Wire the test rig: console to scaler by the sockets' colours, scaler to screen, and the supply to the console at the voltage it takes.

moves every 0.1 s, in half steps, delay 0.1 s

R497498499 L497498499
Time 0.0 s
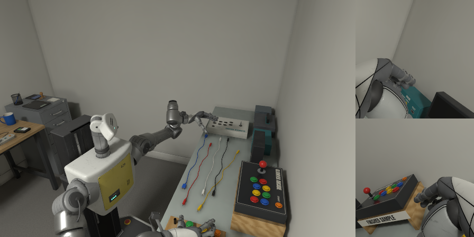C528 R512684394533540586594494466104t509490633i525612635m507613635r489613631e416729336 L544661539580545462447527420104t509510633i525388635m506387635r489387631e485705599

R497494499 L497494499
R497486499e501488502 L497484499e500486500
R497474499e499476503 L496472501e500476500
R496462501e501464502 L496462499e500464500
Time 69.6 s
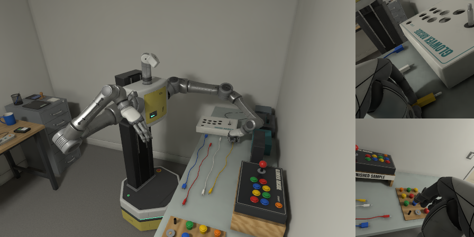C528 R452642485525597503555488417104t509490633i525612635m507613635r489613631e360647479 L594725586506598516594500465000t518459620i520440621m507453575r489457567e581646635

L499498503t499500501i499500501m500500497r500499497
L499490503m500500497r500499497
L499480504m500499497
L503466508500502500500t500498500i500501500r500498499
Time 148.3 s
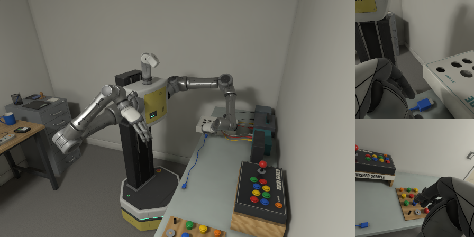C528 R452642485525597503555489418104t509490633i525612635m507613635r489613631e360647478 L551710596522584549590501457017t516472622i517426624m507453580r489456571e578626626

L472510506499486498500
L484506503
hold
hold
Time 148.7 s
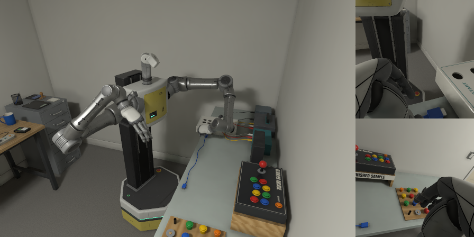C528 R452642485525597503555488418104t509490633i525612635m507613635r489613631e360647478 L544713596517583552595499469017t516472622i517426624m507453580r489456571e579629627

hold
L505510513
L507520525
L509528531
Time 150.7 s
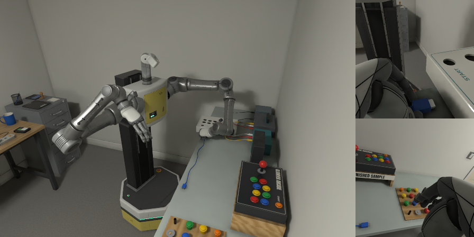C528 R452642485525597503555488417104t509490633i525612635m507613635r489613631e360646478 L546724604517584552595500469007t517467622i519434624m507453580r489456571e580635632

Lt503473489i505525485m500500496
Lt502474490r500500497
Lt503473489m500500497r500500497
Lt503473489i502524485m500500497r500500497
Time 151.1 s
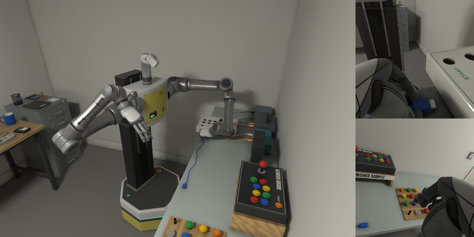C528 R452642485525597503555488418104t509490633i525612635m507613635r489613631e360646478 L546724604517584552595499469005t517466621i520436623m507453576r489456568e580635632

Lt503473489i504524486m500500497r500500497
L499502504t504473489m500500497r500499497
L499494504t503473489m500500497r500499497
L501482502t504473489m500500497r500499497
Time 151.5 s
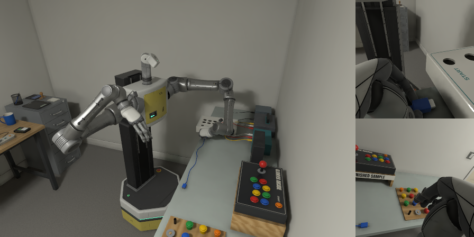C528 R452642485525597503555489417104t509490633i525612635m507613635r489613631e360646478 L546724604517584552595499469005t517466621i520436623m507453572r489456564e580635632

L505468496500504500500t504475490i504523487m500500497
L510458492500510500500t503480493i503518491m500499497r500499498
L521462486501520502500t502486495i502513494r500499498
L533470480501528502500t502489496i499511494
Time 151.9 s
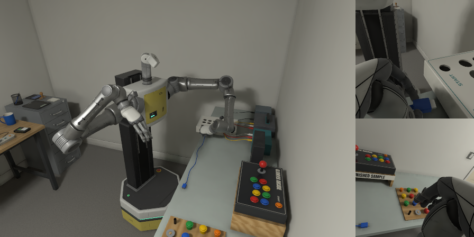C528 R452642485525597503555488418104t509490633i525612635m507613635r489613631e360647478 L548717603520584551593500464004t517465622i527436623m507453568r489455561e580631632

L542480475500532500500t503487495i493513493m500499499r500499499
L546484473499536498500t503488496i498512494
L546490473499538498500t503485495i501514493m500499500r500499500
L546494473500538500500t504482494i503516492
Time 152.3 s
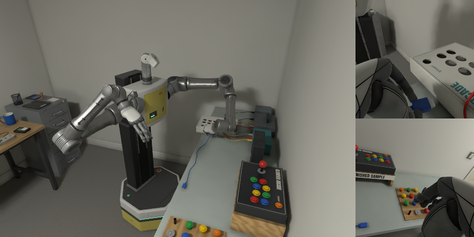C528 R452642485525597503555489417104t509490633i525612635m507613635r489613631e360646478 L558713596531584544581500442006t517466622i519435623m507452567r489453559e578627625

L544498476502536499500t504479492i504518490
L544498476501536497500t504476490i504521488r500500501
L546498475499538498500t504474489i504523486
L544500476499538498500t505473488i504525485
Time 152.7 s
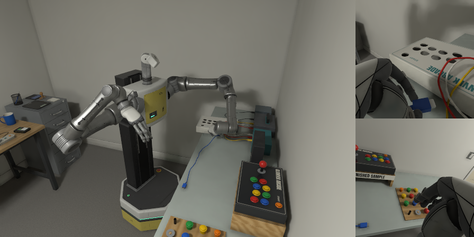C528 R452642485525597503555488417104t509490633i525612635m507613635r489613631e360646478 L569713590542584534563500422005t517465622i521435623m507451567r489453560e576625618

L545500478499538498500t505474488
L544498476499538498500t505473488
L544498476500538500500
L544500476500538500500
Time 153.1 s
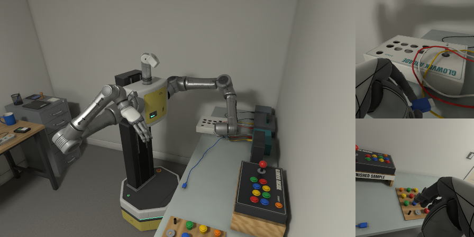C528 R452642485525597503555488417104t509490633i525612635m507613635r489613631e360646478 L579713584550584521539500408006t517465622i519435623m507451567r489453560e574623614

L547500477497538499500
L547498477497538499500
L543498478500536500500
L541500479500534500500
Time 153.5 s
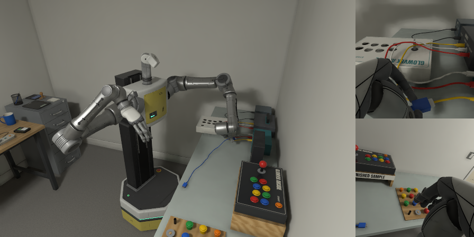C528 R452642485525597503555488417104t509490633i525612635m507613635r489613631e360646478 L589713577554584507512500401006t517465622i519435623m507451567r489453560e572621612

L541500479499532498500
L540500482497532499500
L538502482497530499500
L539506484500526500500
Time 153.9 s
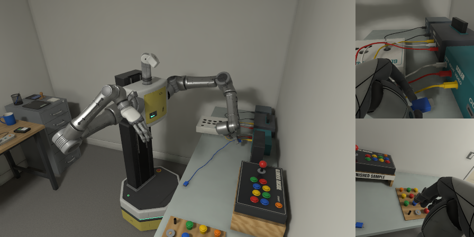C528 R452642485525597503555489418104t509490633i525612635m507613635r489613631e360646478 L598713572554584494488500401006t517465622i519435623m507451567r489453560e572618612

L540510486500520500500
L540514488497516499500
L533514492497510499500
L524510496500506500500
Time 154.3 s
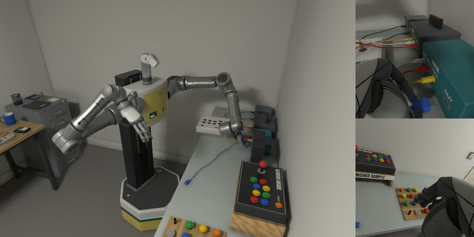C528 R452642485525597503555488418104t509490633i525612635m507613635r489613631e360646478 L606715568553584486475500403006t517465622i519435623m507451567r489453560e573619613

L512504498500504500500t505475489i505522487
Lt504480492i504518491m500500499r500500499
Lt503486495i502512494
Lt503488496i500511495
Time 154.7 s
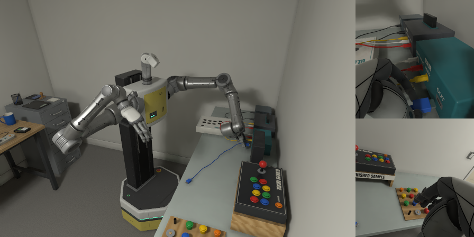C528 R452642485525597503555488417104t509490633i525612635m507613635r489613631e360647478 L609717567552584485472500404005t517465622i525435624m507451567r489453560e573621613

Lt503489496i495512494
Lt504489496i500512495m500500501
Lt504488496i501511495
Lt504488496r500500501
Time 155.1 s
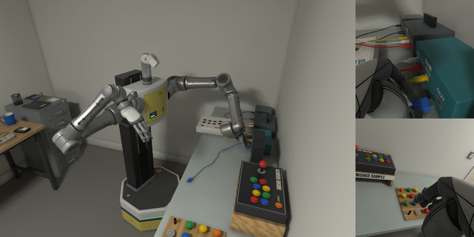C528 R452642485525597503555489417104t509490633i525612635m507613635r489613631e360647478 L609717567552584485472500404006t517465622i518435623m507451567r489453559e573621613

L501500502498498501500t504488496
L501500502498496501500t504488496
L501498502496494501500t504488496
L501498502496494501500t504488496
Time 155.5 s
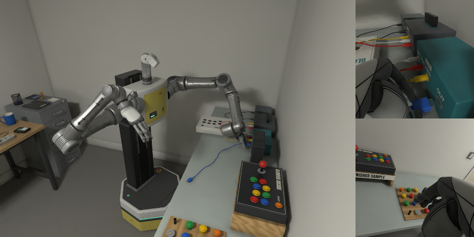C528 R452642485525597503555488418104t509490633i525612635m507613635r489613631e360647478 L609717567552584485474499404006t517465622i518435623m507451567r489453560e573621613

L501500502497494503500t504488496
L499500503497494503500t504488496
L499498503496494501500t504488496
L501498502496494501500t504488496
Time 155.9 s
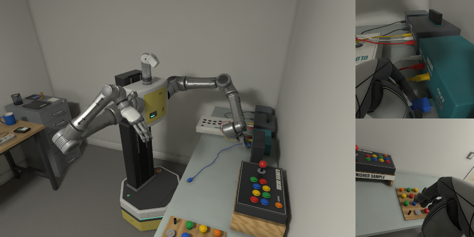C528 R452642485525597503555488418104t509490633i525612635m507613635r489613631e360647478 L609717567551585485478496402006t517465622i518435623m507451567r489453560e573622613

L501498502496494501500t504488496
L501498502494494502500t504488496
L501498502495494504500
L501498502497494503500
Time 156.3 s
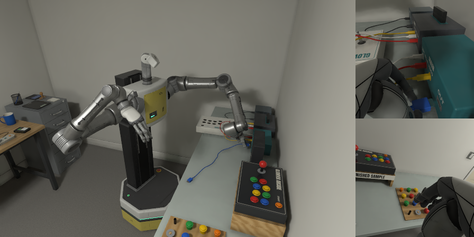C528 R452642485525597503555488418104t509490633i525612635m507613635r489613631e360647478 L609717567551585485483493402006t517465622i518435623m507451567r489453560e574622614

L501500502496494501500
L501500502496494501500
L503498501
L504498501498498501500
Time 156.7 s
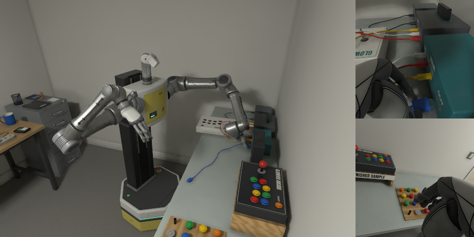C528 R452642485525597503555488418104t509490633i525612635m507613635r489613631e360647478 L610717566550585485488490401006t517465622i518435623m507451567r489453560e574623615

L506500500
L507500502
L506498500
L506498500
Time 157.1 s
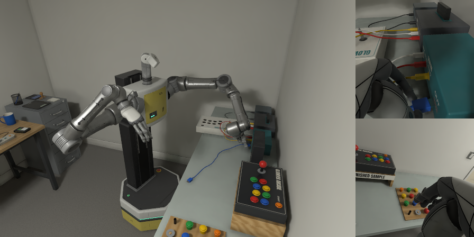C528 R452642485525597503555488417104t509490633i525612635m507613635r489613631e360647478 L611717566550585485488490401006t517465622i518435623m507451567r489453560e574623615

Lt504486495i503513494
Lt504483494i503516492
Lt504481492i504519490
Lt504478491i504521488
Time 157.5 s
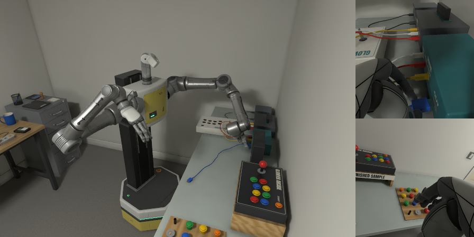C528 R452642485525597503555488418104t509490633i525612635m507613635r489613631e360646478 L611717566550585485488490401006t517465622i519434623m507451567r489453560e574624615

Lt505475489i505524486
Lt505474489i504526485
Li505525485
hold
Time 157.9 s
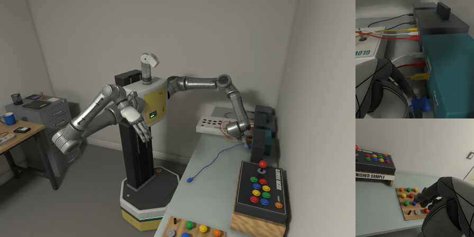C528 R452642485525597503555488417104t509490633i525612635m507613635r489613631e360646478 L611717566550585485488490401006t517465621i518435623m507451567r489453560e574624614

L499498504
L493498505
L489500506t505475489i504524486
L489498506t504480492i503520490m500500499r500500499
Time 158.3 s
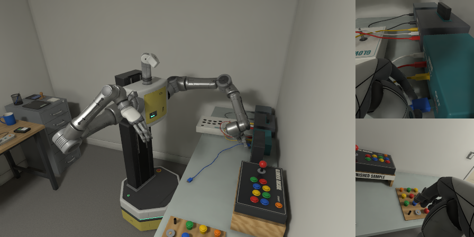C528 R452642485525597503555489417104t509490633i525612635m507613635r489613631e360646478 L611717566550585485488490401005t517464622i520435623m507451567r489453560e574623615

Lt504486495i502515493r500499498
L497498503t504489496i502511495r500500499
Lt504489496
Lt504488496m500500501
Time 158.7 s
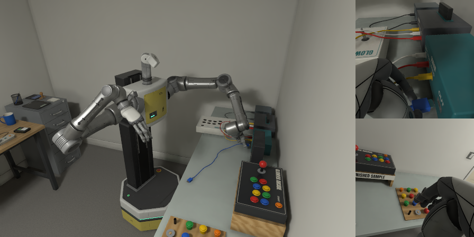C528 R452642485525597503555488417104t509490633i525612635m507613635r489613631e360647478 L609717567550585485488490401006t517465622i519434623m507451567r489453559e574623615

Lt504488496r500500501
hold
L499498503501504497500e496498489
L501498502503506497500
L501498502501506497500
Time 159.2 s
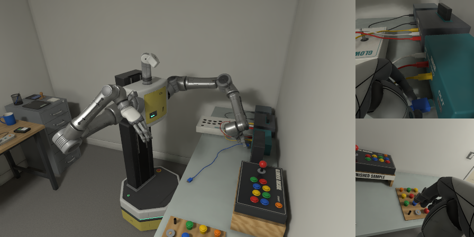C528 R452642485525597503555488417104t509490633i525612635m507613635r489613631e360646478 L609717567551585485486491401006t517465622i518434623m507451567r489453560e574622615

L501498502501506496500
L499498504501506496500
L499498503502506495500
L501498502502506495500
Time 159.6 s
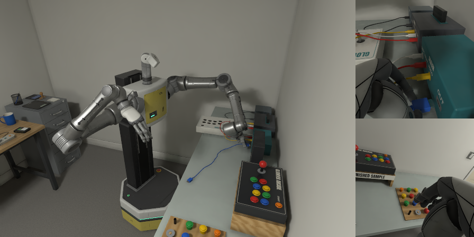C528 R452642485525597503555489418104t509490633i525612635m507613635r489613631e360646479 L610717567552584484481492402006t517465622i518434623m507451567r489453560e573621614

L501498502501506497500
L499498504501506497500
L499498504502504495500
L499498503502504495500
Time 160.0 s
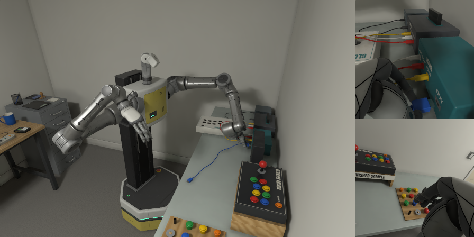C528 R452642485525597503555489417104t509490633i525612635m507613635r489613631e360647479 L610717567554582482477495403006t517465622i518434623m507451567r489453560e573621613

L500498500501506497500
L501498502501506497500
L503498503501504497500
L504500501501504497500
